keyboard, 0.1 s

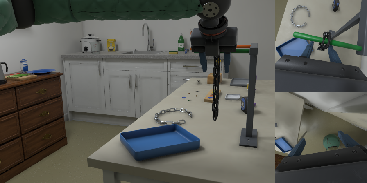R 362 -25 285, 0 100 0, 20 0 -98, 110. L 217 107 763, 22 82 53, 92 1 -40, 49. Camera 1173, -1 22 98, 100 3 0

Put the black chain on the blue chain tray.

-
